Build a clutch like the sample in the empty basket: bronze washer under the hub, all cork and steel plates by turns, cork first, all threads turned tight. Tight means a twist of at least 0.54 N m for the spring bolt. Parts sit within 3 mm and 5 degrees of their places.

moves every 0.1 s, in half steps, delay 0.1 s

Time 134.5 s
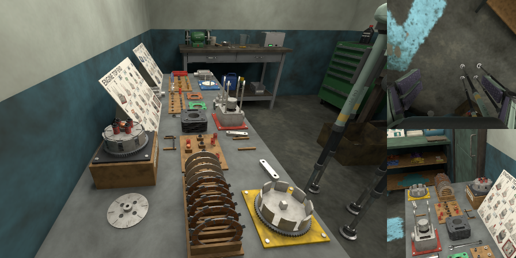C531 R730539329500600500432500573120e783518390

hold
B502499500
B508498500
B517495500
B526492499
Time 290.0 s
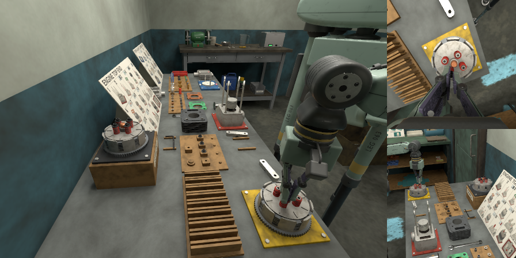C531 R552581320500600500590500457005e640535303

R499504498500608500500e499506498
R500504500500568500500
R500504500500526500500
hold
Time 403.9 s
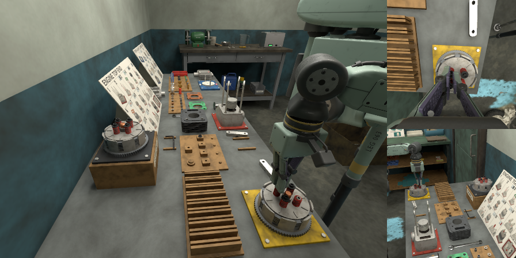C531 R552582329500600500600500503005e637536302

R499500498499616498500e500494500
R499500498499614498500e499498498
R499500498500618500500e499504498
R499500498500596500500e500500500
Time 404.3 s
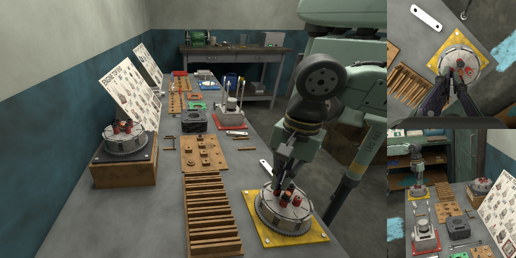C531 R551582328500600500567499426005e636535302

R500500500500554500500
R500500500500516500500
hold
hold
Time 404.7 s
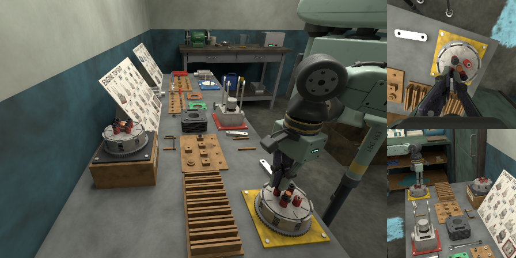C531 R551582328500600500537500407005e636536302

R500500500500498500510
R500500500500500500506e503492503
hold
hold
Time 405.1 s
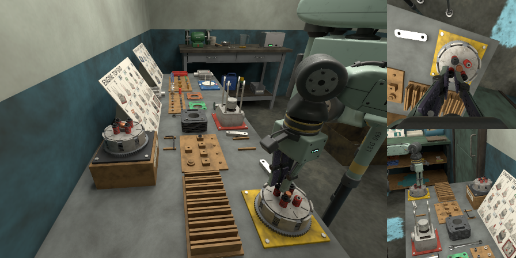C531 R551582328500600500537500407012e636535302

R500498500500482500500
R501494502500436500500e509468511
R501492502500400500500e514446520
R503494500500388500500e514440525
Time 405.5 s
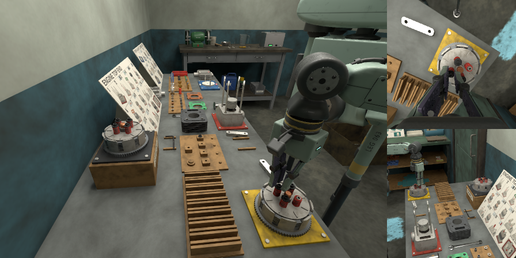C531 R551581328500600500564499423012e637532303

R503498500500384500500
R500500500500384500500e506478510
R498500501501384502500e500508497
R498500501501386502500e500502500
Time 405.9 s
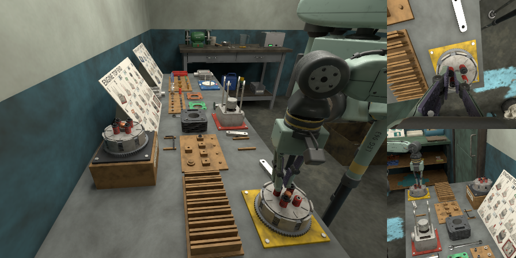C531 R552580328501600500600499499012e639522307

R500500503500384500500e500498500
R500500503499386498500e499504496
R498500501500386500500e497506497
R498500501500386500500e499502498
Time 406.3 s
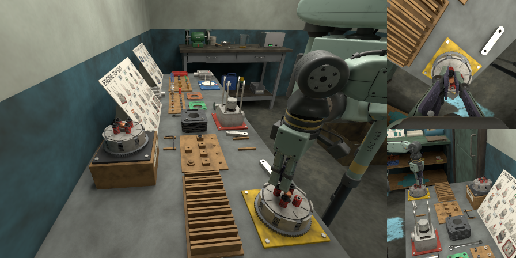C531 R552580329501600500565500576012e639523307

R500500500500384500500e497500500
R499500498500384500500e498496501
R497500500500384500500e499500498
R497500500500382500500e499502498
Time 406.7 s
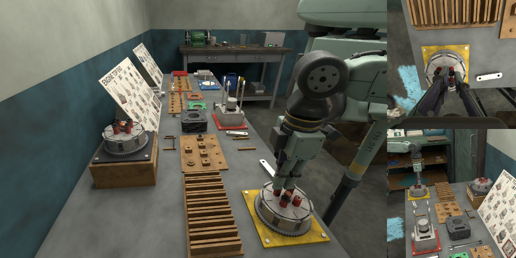C531 R551580329500600500483500599012e639523307

R499500498500384500500e500498500
R499500498500386500500e500504497
R500500500500384500500e500500500
R500500500500384500500e501498502
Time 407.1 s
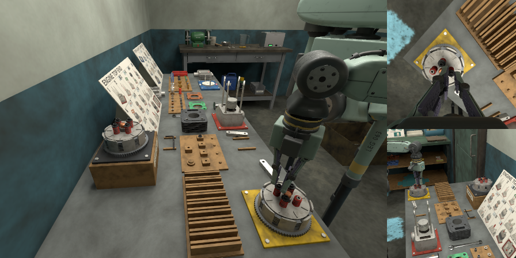C531 R551580329500600500414500550012e638523306

R499500498500384500500e497506497
R499500498500382500500e500498500
R500502497500386500500e501498502
R502506499500384500500
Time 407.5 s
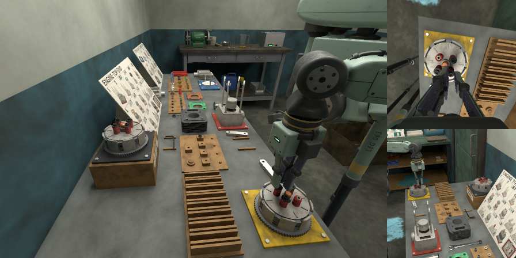C531 R551580328500600500406500466012e638523306

R502508499500402500500
R502504499500446500500
hold
hold
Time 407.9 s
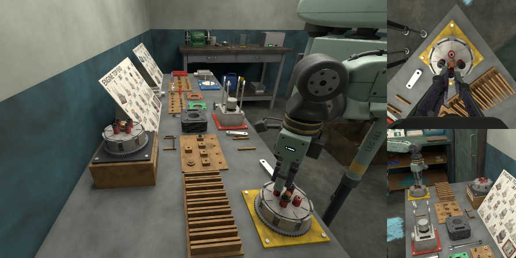C531 R551582328501600500439501421012e639518309

hold
R498500501500500500488
hold
R500500500
hold
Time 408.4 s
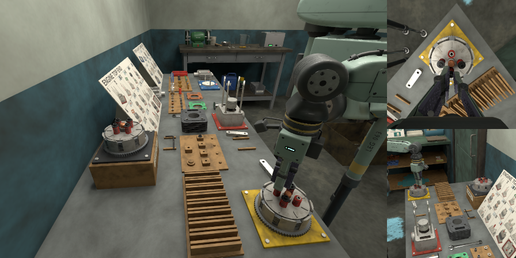C531 R551582328500600500439501421006e639518309

hold
hold
R500500500500518500500
R498500501500562500500
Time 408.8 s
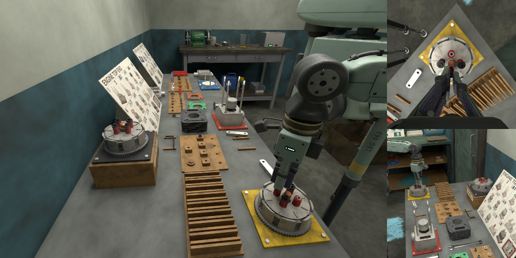C531 R551582328500600500438501421005e639518309

R498498501500600500500
R498498501500612500500
R498500501500616500500e486554478
R500498503500614500500
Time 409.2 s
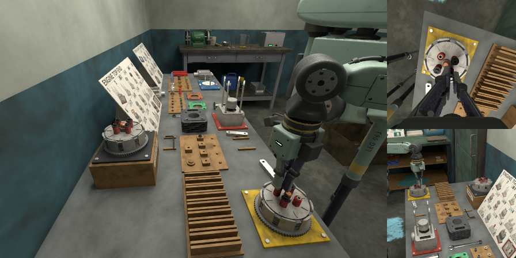C531 R551582328500600500404501474005e637529304

R500498503500618500500e494526490
R501500502500616500500e496512495
R501500502500614500500e500500500
R501500502500616500500e499506498
